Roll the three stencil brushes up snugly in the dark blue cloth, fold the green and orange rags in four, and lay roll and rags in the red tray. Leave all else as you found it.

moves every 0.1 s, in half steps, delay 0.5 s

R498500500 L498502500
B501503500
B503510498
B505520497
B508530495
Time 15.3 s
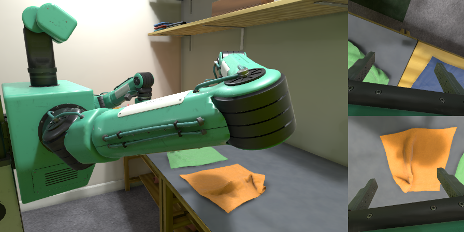C514 R542565425500600500440500580110e531523334 L467586521500600500441500580110e401571573

B510539494
B513547493
B514554492
B516559491
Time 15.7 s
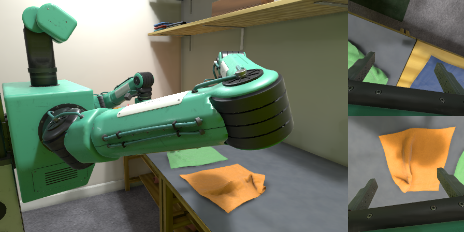C514 R542565427500600501441499581110e530523335 L467586523500600500441500581110e401571575

L498494487 B517562490
B517564490
B517565490
B517564490
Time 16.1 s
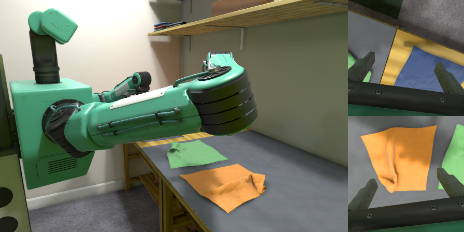C514 R534565447500600500442500582110e520523354 L461587544500600499443500582110e396571597

B517561491
B515557492
B513551492
B511544493
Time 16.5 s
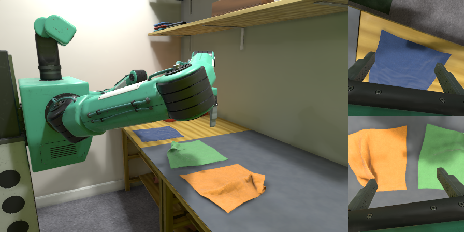C514 R524565468500600500445500584110e507524375 L454587567500600500445500584110e394570623

B510535495
B507526496
B504517497
hold
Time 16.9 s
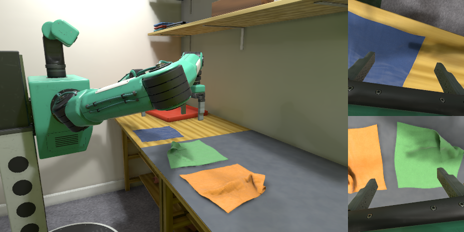C514 R517564487500600500447500585110e499524392 L450587588500600500447500585110e391570642

hold
hold
hold
hold
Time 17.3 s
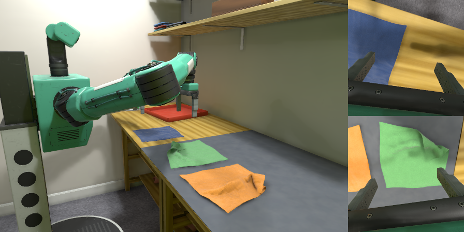C514 R513564499500600500448500586110e492524407 L447587601500600500449500586110e389570658

R498502500
hold
hold
hold
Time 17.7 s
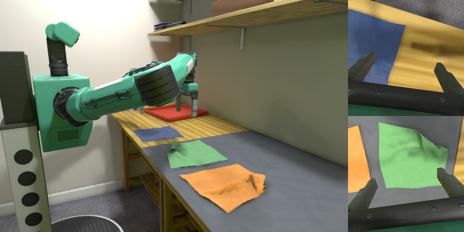C514 R513564498500600500449500586110e492524407 L447586601500600500449500586110e388570659

hold
L497482504502508502500e482478513
L494462513501518504500e477452518
L489454531501528504500e461444524
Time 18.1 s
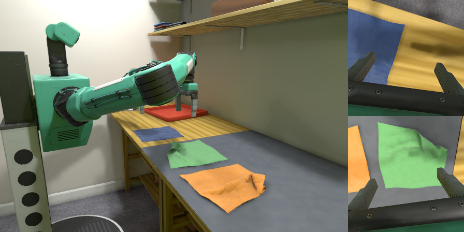C514 R512565499500600500448500586110e492524407 L447587601500600500449500586110e388570659

L483460550503534505500e442442529
L480476572503534507500e421442533
L476490583503534507497e407440533
Re507490515 L473498589505536507500e400442526
L472498591505536507500e403444520
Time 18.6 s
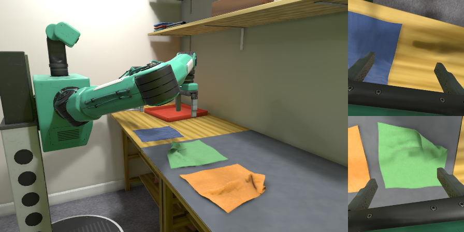C514 R512564499500600500448500586110e492524407 L446581604498600501457499590110e386562661

L474500591503536507500e411454513
L474498591503536507497e417462508
L474500591505536507500e428482506
L474500591505536507500e440500504
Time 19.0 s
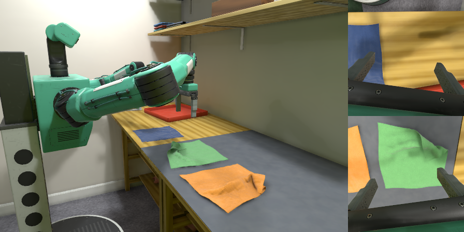C514 R512564499500600500448500586110e492524407 L441577620494600504482495598107e370548667

L476500591505536507500e442510504
L474500591505536507497e451510502
L474500591505536507500
L476498591505538505500
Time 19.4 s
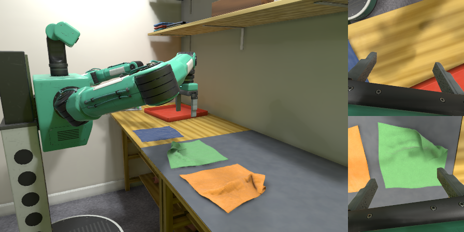C514 R512564499500600500448500586110e492524407 L436577638491599508507493600104e358540668

L476498591505538507500
L474498591505536507497
L476500591505536507500
L476500591505536505500e468504499
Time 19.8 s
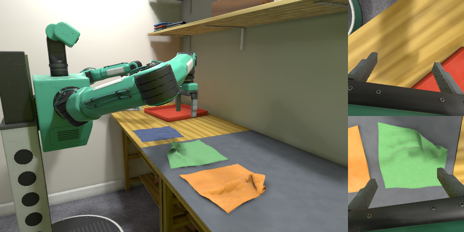C514 R512565499500600500448500586110e492524407 L430577659488598513533491594101e348540668

L476498591505536505500e472498497
L476498591505536507500
L476500591505536507500
L478498592505538507496
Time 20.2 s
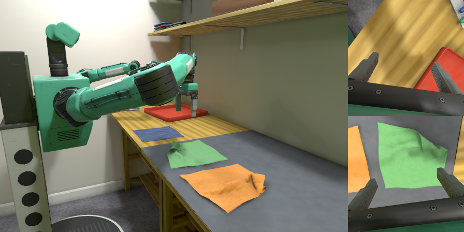C514 R512564499500600500448500586110e492524407 L424576682487597520561492579098e340542668

L476498591505538507500
L477498589505536505500
L479500586505536505500
L480500580505534505500
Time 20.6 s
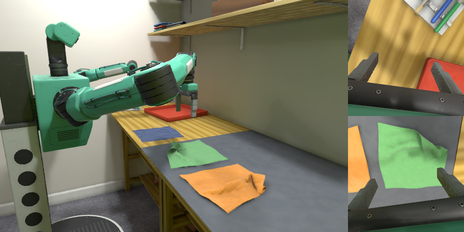C514 R512565499500600500448500586110e492524407 L419576703489596525580494559098e336542668

L485498562505528505500e508494501
L491498541506520503500
L497498520504512501500
hold
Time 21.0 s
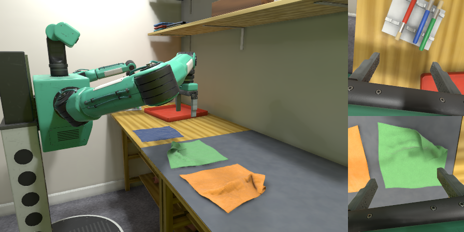C514 R512564499500600500448500586110e492524407 L414576721491595530592497538094e335542668

L501500496500500500500
hold
L499502496500500500481
L492524499
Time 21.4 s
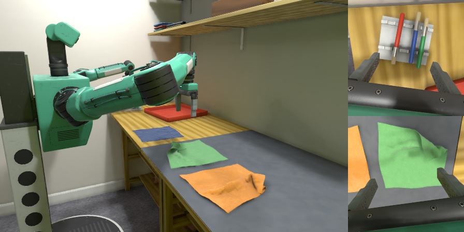C514 R512564499500600500448500586110e492524407 L410576736494594534598500518094e335541668

L484552501500500500464
L475576504
L473588503500500500473
L475578504
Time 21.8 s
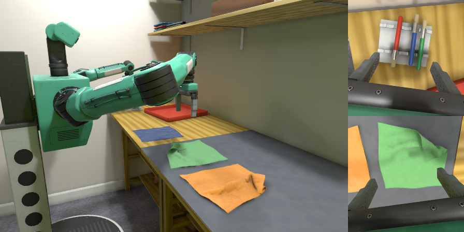C514 R512565499500600500448500586110e492524407 L410576737495594534599500516092e335541668

L482556501
L490528498
hold
L501500496
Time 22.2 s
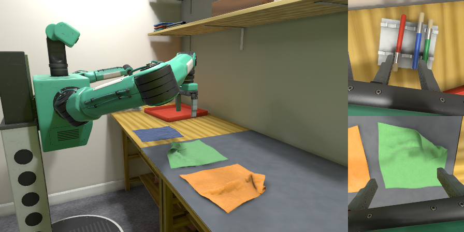C514 R512564499500600500448500586110e492524407 L406589738494594534599500516035e330546667

hold
hold
hold
L499498496
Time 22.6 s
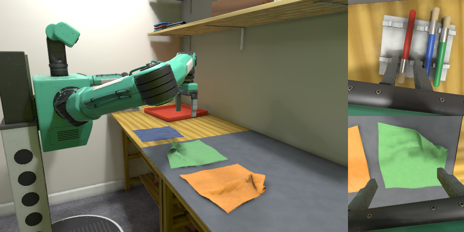C514 R512564499500600500448500586110e492524407 L403599738494594534599500516028e328548667

L499498494
hold
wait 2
L498512514500502500500
L495526528
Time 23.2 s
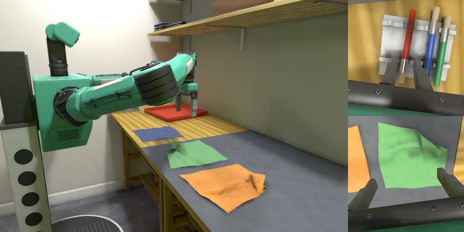C514 R512565499500600500448500586110e492524407 L403599738494594534599500516028e328548667

L495534528
L497536518
L497532508
L498528500
L499516496
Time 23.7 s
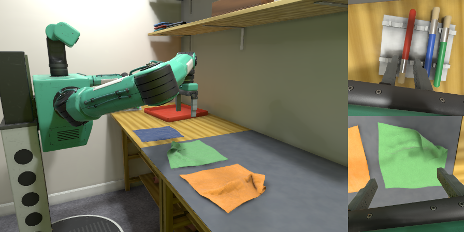C514 R512564499500600500448500586110e492524407 L402601740495594534599500515028e329549667

hold
hold
L500498498500500500472
hold
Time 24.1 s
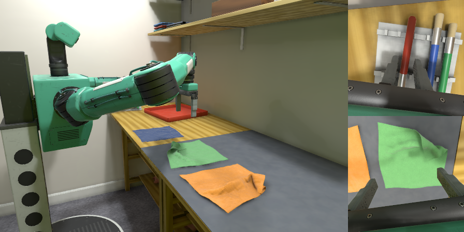C514 R512565499500600500448500586110e492524407 L402608744495594534599500515028e331551667

L501500496
hold
L499500496
hold
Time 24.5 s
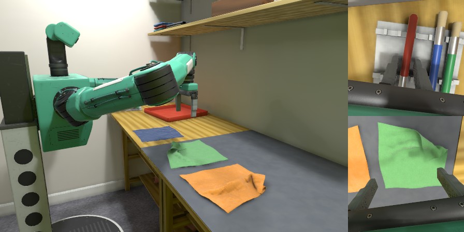C514 R512564499500600500448500586110e492524407 L402610744495594534599500515028e331551667

hold
Re509492518 L499478492500488500500e510490502
L499454484500478500500
L507434469500478500500
L516434452500482500500
L528454430500490500500
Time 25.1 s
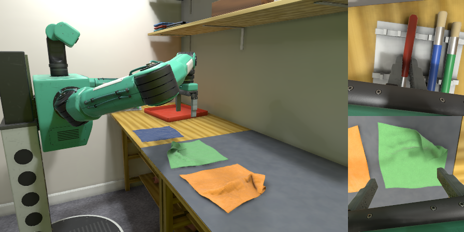C514 R512565499500600500448500586110e492524407 L402610744495594534599500515014e331551667

L538480411500496500500
L541496404
L541500402
L544500400498498500500e514498502
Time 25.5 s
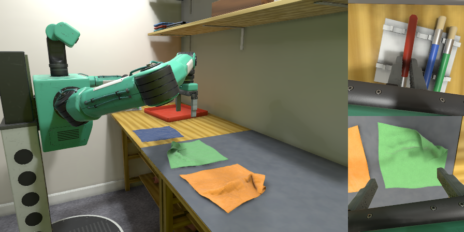C514 R512565499500600500448500586110e492525407 L403599740490594533596500529014e331547667

L544502400e522496504
L543502402500498502500e524498504
L541502402e528498503
L541502402
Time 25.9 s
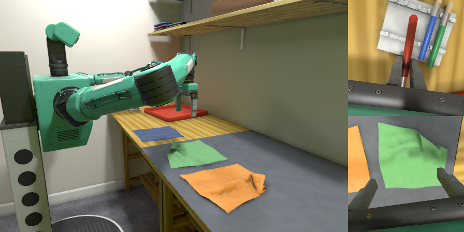C514 R512565499500600500448500586110e492525407 L411595722489594533595499532014e331547667

L541500402498498500500
L543498402
L543500404
L543502404500498500500
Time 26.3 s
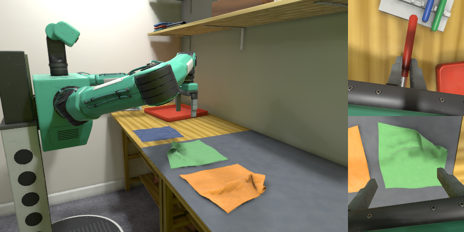C514 R512564499500600500448500586110e492524407 L419595704489594533594500533014e334546668

L541502402e553496499
L541500402e553492497
L541498404
L541500404500498502500
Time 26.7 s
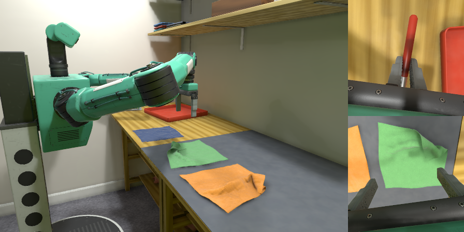C514 R512564499500600500448500586110e492525407 L430595680488594533594500534014e346546669

L543502404e567498489
L543502404498498500500e568480483
L543500402e564470481
L541500402500498500500e570462473
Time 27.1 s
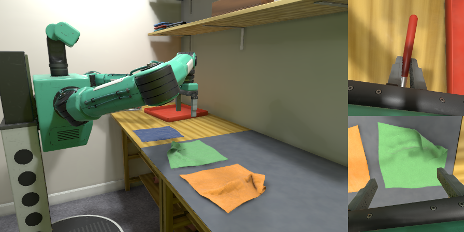C514 R512564499500600500448500586110e492524407 L438595662488594533594499535014e356544668

L541500404e570470469
L543500404500498500500e568486469
L543500404e570472459
L541500404e566472457
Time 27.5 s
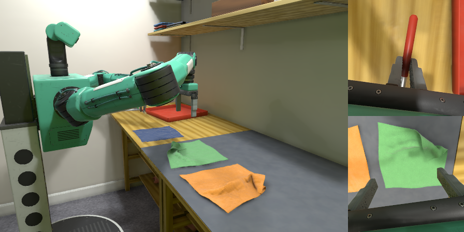C514 R512565499500600500448500586110e492524407 L449595639488594532593500536014e378540664

L541500404500498498500e564488456
L541502405e565502454
L540502409500498500500e561504452
L533502427500496500500
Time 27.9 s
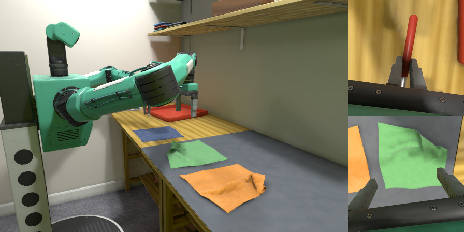C514 R512565499500600500448500586110e492524407 L457595620487594532593500537014e392535658

L523500447
L511500471
hold
hold
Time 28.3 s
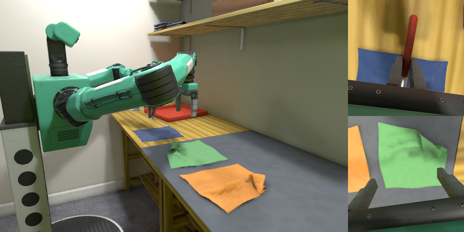C514 R512564499500600500448500586110e492524407 L468595597487594532592500538014e413531642

hold
hold
hold
hold
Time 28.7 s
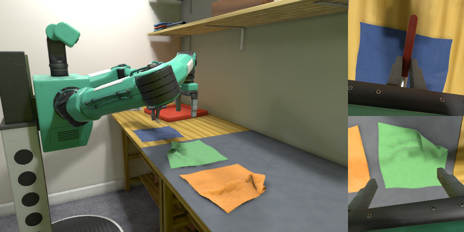C514 R512564499500600500448500586110e492524407 L472596588486594532592500540014e419531637

L500502498
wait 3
L503518484
L507536471
L513550462500500500500
L513556458
L510554465e517526487
